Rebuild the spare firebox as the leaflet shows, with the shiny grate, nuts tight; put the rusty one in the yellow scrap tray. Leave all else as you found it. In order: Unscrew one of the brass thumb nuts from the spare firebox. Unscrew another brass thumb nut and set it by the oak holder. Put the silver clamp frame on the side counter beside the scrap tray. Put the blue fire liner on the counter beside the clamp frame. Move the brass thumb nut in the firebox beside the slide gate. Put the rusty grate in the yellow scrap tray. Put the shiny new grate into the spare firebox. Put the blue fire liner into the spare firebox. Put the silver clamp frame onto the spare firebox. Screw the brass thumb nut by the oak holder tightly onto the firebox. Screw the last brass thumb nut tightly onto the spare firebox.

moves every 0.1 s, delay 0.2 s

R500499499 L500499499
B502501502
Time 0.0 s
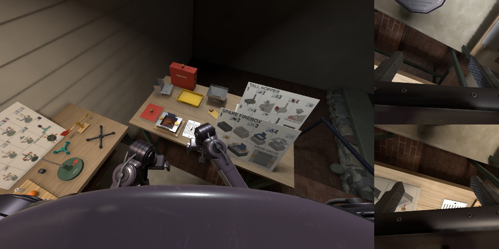C558 R516666312500600500400500501110e557623232 L462654288500600500400500502110e432614204

B508504507
R500500500 L500500500 B517508515
B525513522
B532517529
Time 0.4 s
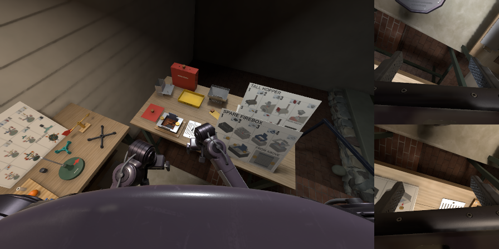C557 R515666313500600500400500501110e556623235 L462654289500600500400500502110e431614206

B539521534
B544523539
B548526543
B551528546
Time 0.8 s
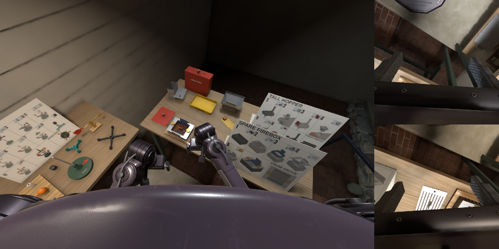C557 R515666312500600500400500501110e557623233 L462654288500600500400500502110e432614204

B553529548
B553529549
B553529548
B552528547
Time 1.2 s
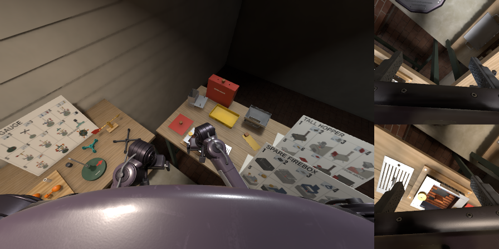C558 R515666312500600500400500501110e557623232 L462654288500600500400500502110e432614204

B549526544
B544524540
B539521535
B533517530
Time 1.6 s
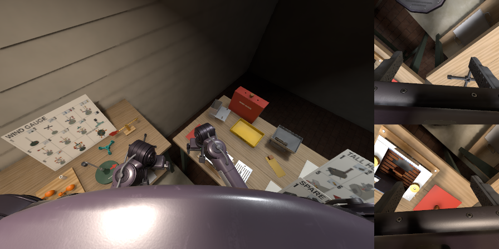C558 R516666311500600499400500501110e557623231 L462654287500600500400500502110e432614202

B526513524
B519509517
B511505509
hold
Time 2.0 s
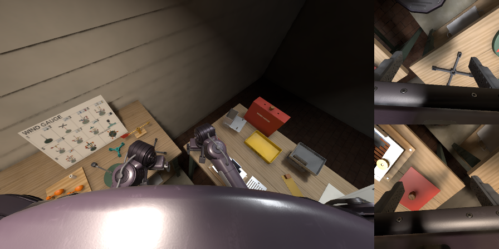C558 R516666311500600500400500501110e558623231 L462654287501600500400501502110e433614202

hold
hold
hold
hold
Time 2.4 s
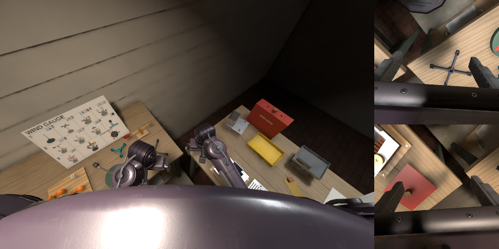C557 R516666312500600500400500501110e557623233 L462654287500600500400500502110e432614204

hold
hold
hold
hold
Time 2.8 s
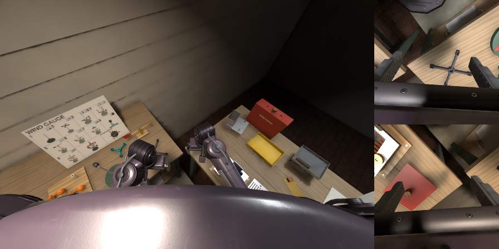C558 R516666312500600500400500501110e557623232 L462654288500600500400500502110e432614203

R501499499
R501499502502500500500
R502498506504499499500
R503497511507497497500
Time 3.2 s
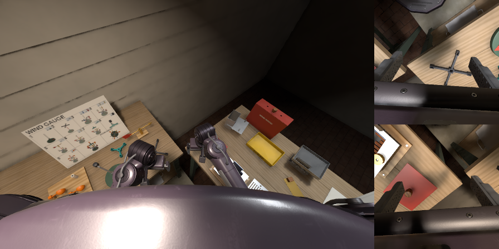C558 R516666313500600501400500501110e557623233 L462654288500600500400500502110e432614204

R505495516510496497500
R505493519513495497500
R504492520515494497500
R504491520516493497500
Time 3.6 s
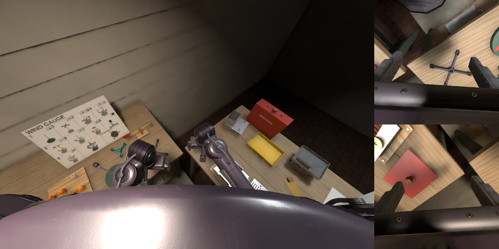C558 R517664320504599515400505496110e565622237 L462654288500600500400500502110e432614204

R503491519516491498500
R502492516515489499500
R502494511514488499500e538484518
R504498504512487500500e543478521
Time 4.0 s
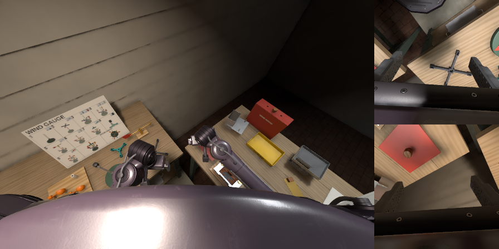C558 R519661328504592539402511485110e580619243 L462654288500600500400500502110e432614204

R509503496508487501500e543474517
R513507488503487502500e541471512
R518511480499488501500e539467510
R525514473495489500500e537465507
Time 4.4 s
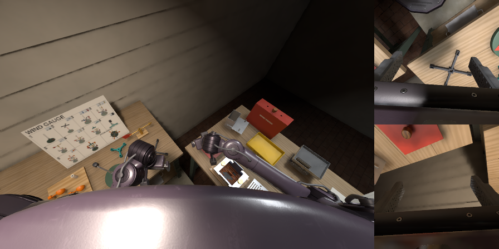C558 R522661327494586550406513467110e599607251 L462654288500600500400500502110e432614203

R533516467492492500500e534463504
R540516463488495499500e531462502
R544514460486498498500e527461500
R547511458485501497500e523463497
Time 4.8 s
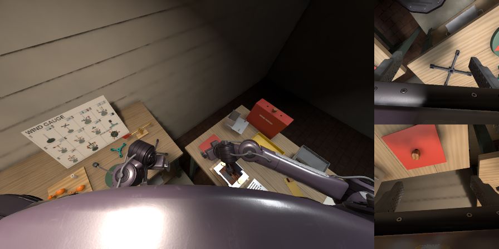C558 R536668314489591539411509455110e615590253 L462654288500600500400500502110e432614204

R547508457485503497500e519465494
R545504458485504497500e516467493
R541501461486506496500e512472493
R535498466488506496500e509477493
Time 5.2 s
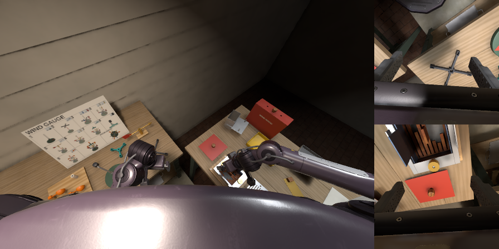C558 R556672296494598518410502456110e624574250 L462654288500600500400500502110e431614204

R528497471490506497500e507481493
R521497477492505498500
R514497484494503498500
R507498491497502499500
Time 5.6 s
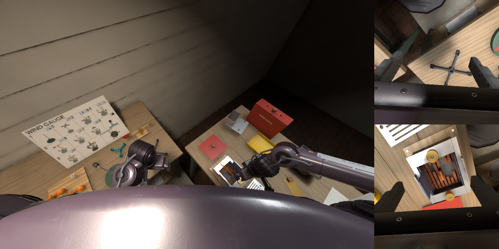C558 R570671283499600503406500465110e627565247 L462654288500600500400500502110e432614204

hold
hold
hold
hold
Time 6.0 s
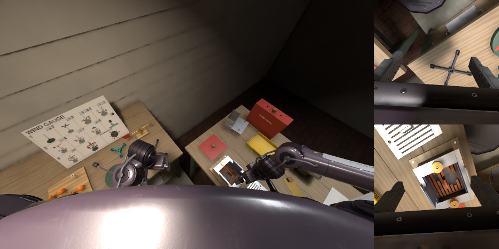C558 R572671281499600500406500466110e627564246 L462654288500600500400500502110e432614204

hold
R498499499
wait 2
R499503499500509499460
R499507499500518499460
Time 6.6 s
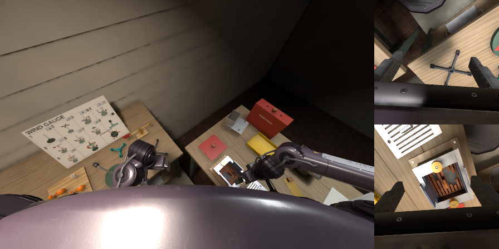C558 R572671281500600500406500466110e627564246 L462654288500600500400500502110e432614204

R499510498500524499460
R499511499500526500500
R499512499500526500460
R499511498500526500460
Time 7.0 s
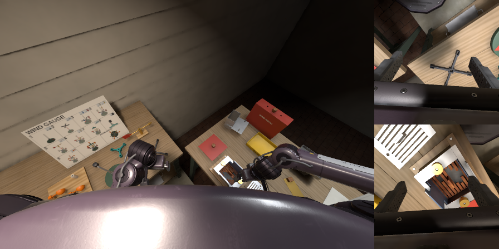C558 R572675281500600500400500499087e626567247 L462654288500600500400500502110e432614204

R499511499500527500469
R498511499500527500500
R499511500500527500500
R499512499500525500500
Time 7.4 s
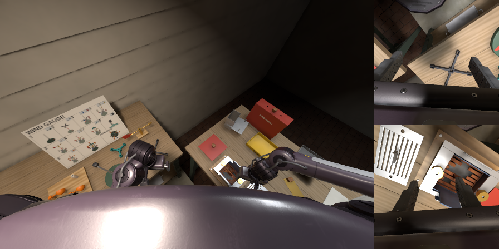C558 R571681281500600499408500539046e625570247 L462654288500600500400500502110e432614204

R499515499500516500500
R499518499500506500500e496509505
R499520499
R499519500501500500500
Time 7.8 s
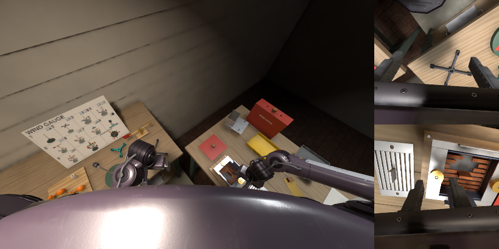C558 R572688281500600499421501561042e624574248 L462654288500600500400500502110e432614204

R499514498
R499508498500500499474
R499503499
hold
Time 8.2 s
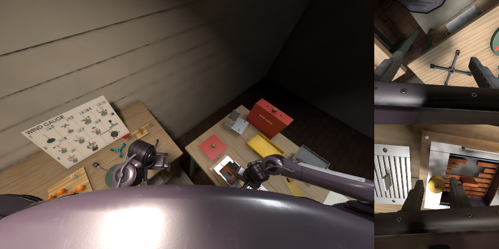C558 R571694281500600499421501561042e622578249 L462654288500600500400500502110e432614204

hold
hold
hold
hold
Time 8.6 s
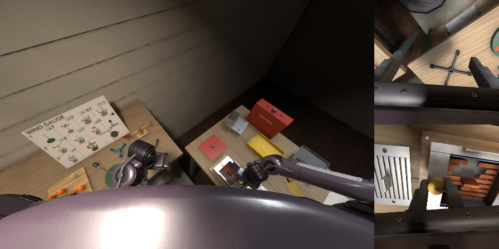C558 R571694281501600499421501561026e622578249 L462654288500600500400500502110e432614204

hold
R499499499500475500500
R499499499500450501500
R499499500500442501500
R499499500500441500500
R499499500500441500500e501495507
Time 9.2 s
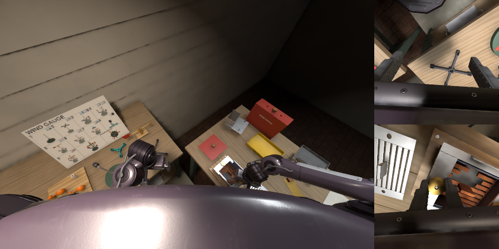C558 R572694281501600499402501518025e622577250 L462654288500600500400500502110e432614204

R499499500500441501500
R499499500500441501500
R498499500500441501500
R498499500500441501500
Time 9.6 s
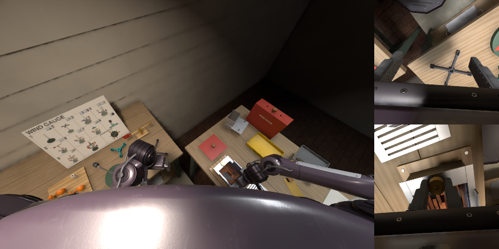C558 R572695281501600500425501434025e622576253 L462654288500600500400500502110e432614204

R498499499500441501500
R498499499500441501500e500495507
R498499499500441501500
R498499499500441501500
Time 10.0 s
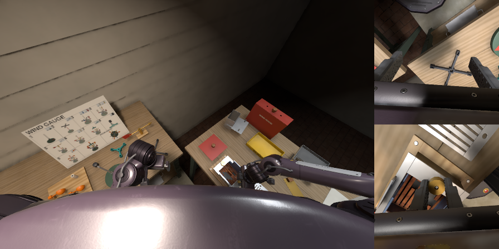C558 R572695281501600501504501400025e622574255 L462654288500600500400500502110e431614204

R498499499500441501500
R498499499500441500500
R498499499500441500500
R498499498500441500500
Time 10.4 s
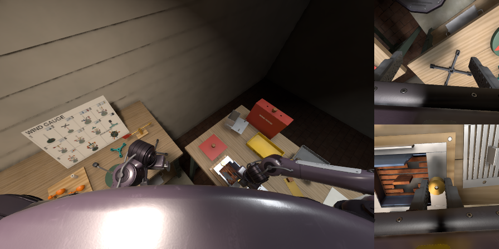C558 R572695281500600501581500441025e622573256 L462654288500600500400500502110e431614204

R498499498500440500500e499496508
R499499498500440500500
R499499498499441500500
R499499498499441500500
